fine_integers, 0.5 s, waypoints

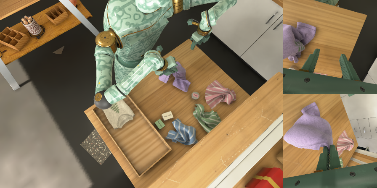R 461 -28 204, 24 61 -76, 28 71 65, 4. L 403 205 170, 0 0 -100, -1 100 0, 50. Base. Camera 699 -430 1011, -28 20 -94, 61 79 -1
46100,-2774,20403,5265,27798,10282,438,40256,20509,16960,142,-31412,25,5020,0,0,0

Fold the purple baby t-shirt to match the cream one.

45862,-6765,26164,8245,26415,9598,98,40260,20498,16962,34,-31404,-55,5020,20,12,1
